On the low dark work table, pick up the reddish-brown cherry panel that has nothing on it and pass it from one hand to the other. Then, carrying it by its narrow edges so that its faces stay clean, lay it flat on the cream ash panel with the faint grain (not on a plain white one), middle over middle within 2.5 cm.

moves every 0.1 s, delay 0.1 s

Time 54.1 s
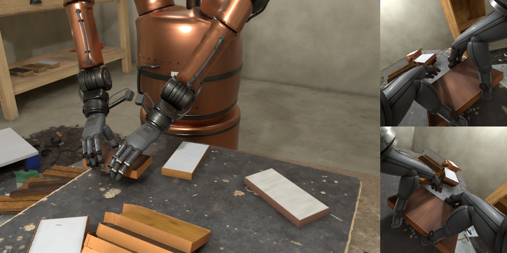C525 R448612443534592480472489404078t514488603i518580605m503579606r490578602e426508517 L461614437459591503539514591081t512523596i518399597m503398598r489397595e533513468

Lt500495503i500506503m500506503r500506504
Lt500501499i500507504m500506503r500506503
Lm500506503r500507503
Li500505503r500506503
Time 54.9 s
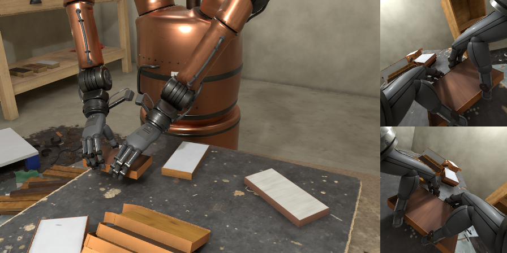C525 R448612443534592480472489404078t514488603i517580605m503579606r490578602e426508517 L461614437459591503539514591081t513523596i518414605m503411605r490412602e533512468

Lm500505500r500505500
Li500504500r500505500
Rr500493500 Li500503500m500504500r500505500
Lt500501500i500503500m500505500r500505500
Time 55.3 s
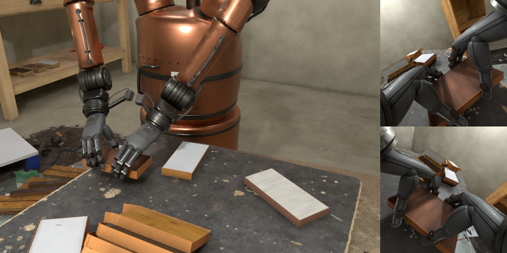C525 R448612443534592480472489404078t514488603i517580605m503579606r490578602e426508517 L461614437459591503539514591081t513524596i518420606m503416605r490419602e533512468

Lt500502499i500503500r500505500
Li500498500m500505500r500505500
Lt500501499m500505500r500505500
Lt500501499m500505500r500505500
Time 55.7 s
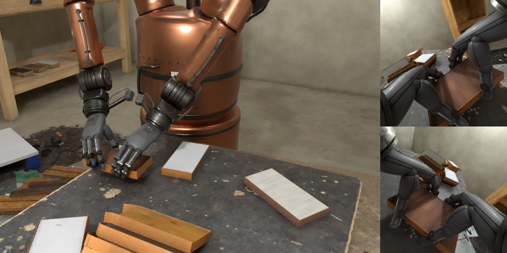C525 R448612443534592480472489404078t514488603i517580605m504579606r490578602e426508517 L461613437459591503539514591081t513526595i518420606m503422605r490424602e533512468

Li500499500m500505500r500500501
Li500499500m500501500r500499500
Lt500488506i500508501m500504499r500502500
Lt501473511i499518501m500509499r500504500
Lt502461511i499526499m500513498r500506500
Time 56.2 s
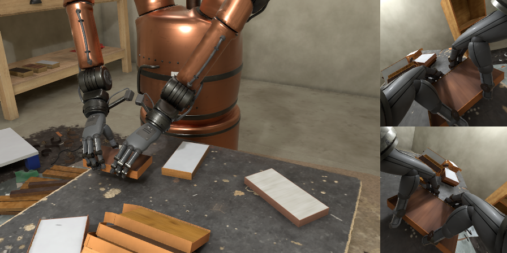C525 R448612443534592480473489404078t513488603i518580605m504579606r490578602e425508517 L461613437459591503539514591081t513525595i518420606m503425605r490425602e533512468

Lt501465508m500514498r500507500
Lt499462505i500530495m501523496r501508499
Lt498460503
Lt497460503
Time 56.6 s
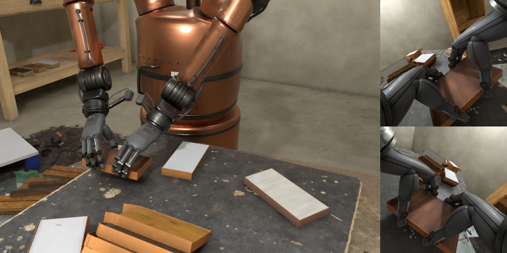C525 R448612443534592480473489404078t512489602i518580605m504579606r490579602e425508517 L461614437459591504539514591079t515516601i518424606m504425606r490426602e533512468

L499499501t496461503r500509500
hold
hold
L499499501
Lt496463503r501508499
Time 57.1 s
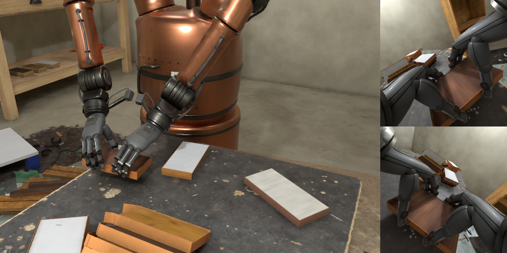C525 R448611443534592480472489404078t512489602i518580605m504579606r490579602e425508517 L461613437459591503539514591079t515516601i518424606m504425606r490426603e533512468

Rt501535501r501493501 L499499501
L499499501
L499499501t495464503r500509500
L499499501
